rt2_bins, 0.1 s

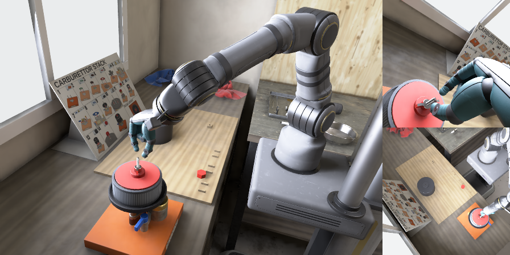R 432 320 1077, 6 8 -99, 90 -44 2, 7, tips 13 25 104, 14 53 104, 5 36 61. Base. Camera 209 779 1430, 21 -84 -49, -95 -29 9

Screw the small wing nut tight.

0 129 128 124 130 128 131 252 128 132 127 128 124 127 128 128 127 128 128 128
